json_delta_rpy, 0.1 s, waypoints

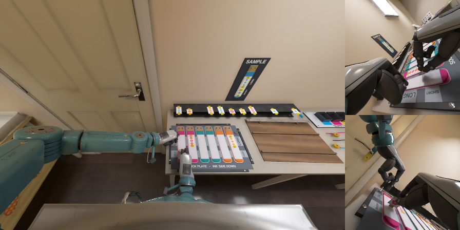R 347 -52 52, 77 0 -64, 64 -12 76, 0, tips 15 39 124, 17 51 125, 6 44 66. L 404 -16 54, 20 -34 -92, -47 79 -39, 0, tips 21 -44 80, 18 -47 124, 6 -44 75. Base. Head 0 50. Camera 111 0 627, 64 0 -77, 0 -100 0

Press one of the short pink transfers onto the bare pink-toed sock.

{"right": {"position": {"x": -6.0, "y": 0.0, "z": -10.0}, "rotation": {"roll": -0.4, "pitch": 0.1, "yaw": -0.6}, "thumb": {"thumb_x": 0.4, "thumb_y": 5.7, "thumb_z": -1.8}, "index": {"index_x": 1.1, "index_y": -5.0, "index_z": -1.4}, "middle": {"middle_x": 0.0, "middle_y": 0.0, "middle_z": -0.1}}, "left": {"position": {"x": -1.4, "y": -2.6, "z": -1.3}, "rotation": {"roll": 0.6, "pitch": 0.6, "yaw": -0.1}, "thumb": {"thumb_x": 0.0, "thumb_y": -0.1, "thumb_z": 0.1}, "index": {"index_x": -0.2, "index_y": -0.8, "index_z": 0.6}, "middle": {"middle_x": 0.0, "middle_y": 0.0, "middle_z": -0.1}}, "base": {"forward": -0.1, "left": -0.6, "turn_left": 0.0}, "head": {"pan": -0.9, "tilt": -0.9}}
